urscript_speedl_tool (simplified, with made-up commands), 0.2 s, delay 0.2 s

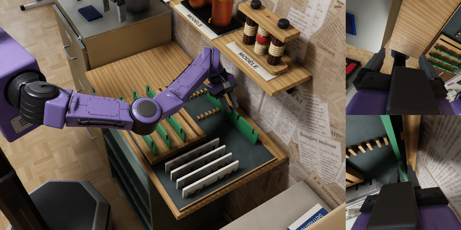R 218 938 901, 43 87 -24, 81 -26 53, 24. L -227 735 1206, 0 100 0, 69 0 -72, 94. Base. Camera 1019, 0 74 67, 100 0 0

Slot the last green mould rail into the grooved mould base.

right: speedl(in_tool([0.009, 0.000, 0.019, 0.29, 0.05, -0.13]), a=5)
right: rq_move(189)
left: speedl(in_tool([0.000, 0.000, 0.000, 0.00, 0.00, 0.00]), a=5)
left: rq_move(0)
set_base([0.000, 0.000, 0.00])
